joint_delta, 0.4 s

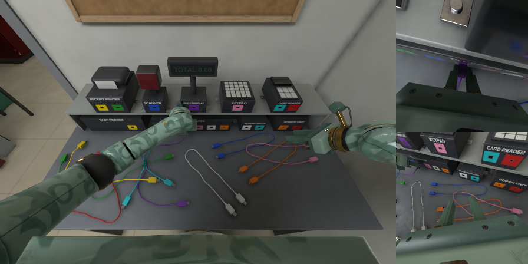R joints -10 75 -3 124 78 -47 15, 425 -332 197, 58 36 -73, 53 -85 1, 35. L joints 47 8 -60 68 40 -82 76, 575 61 45, 49 0 -87, 0 -100 0, 18. Torso joints 399. Base. Head 0 53. Camera 116 0 628, 60 0 -80, 0 -100 0

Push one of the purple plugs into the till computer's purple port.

R498501502500500501500500 L491506503519489498513494 B501500500
